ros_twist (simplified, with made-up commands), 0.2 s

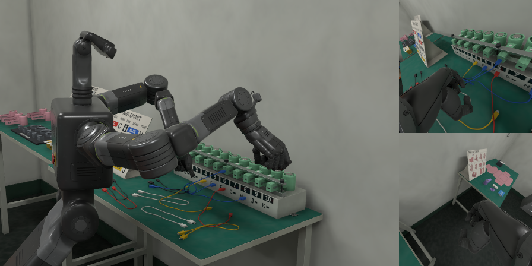R 473 -430 323, 14 25 -96, 65 -75 -10, 11, tips 17 29 106, 17 66 108, 6 43 74, -10 40 65, -21 39 60. L 429 136 123, 34 -4 -94, -11 -99 0, 11, tips 17 -29 106, 17 -65 108, 6 -43 74, -10 -40 66, -21 -39 60. Base. Camera -180 -1666 776, 32 91 -25, 94 -33 1

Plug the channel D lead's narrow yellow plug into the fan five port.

right_twist: {linear: {x: 0.000, y: 0.000, z: 0.000}, angular: {x: 0.00, y: 0.00, z: 0.00}}
right_gripper: {position: 0.011}
right_thumb: {thumb_x: 0.000, thumb_y: 0.000, thumb_z: 0.000}
right_index: {index_x: 0.000, index_y: 0.000, index_z: 0.000}
right_middle: {middle_x: 0.000, middle_y: 0.000, middle_z: 0.000}
right_ring: {ring_x: 0.000, ring_y: 0.000, ring_z: 0.000}
right_little: {little_x: 0.000, little_y: 0.000, little_z: 0.000}
left_twist: {linear: {x: -0.083, y: -0.167, z: -0.085}, angular: {x: 0.04, y: -0.03, z: -0.48}}
left_gripper: {position: 0.011}
left_thumb: {thumb_x: 0.000, thumb_y: 0.000, thumb_z: 0.000}
left_index: {index_x: 0.000, index_y: 0.000, index_z: 0.000}
left_middle: {middle_x: 0.000, middle_y: 0.000, middle_z: 0.000}
left_ring: {ring_x: 0.000, ring_y: 0.000, ring_z: 0.000}
left_little: {little_x: 0.000, little_y: 0.000, little_z: 0.000}
cmd_vel: {linear: {x: 0.000, y: 0.000}, angular: {z: 0.00}}
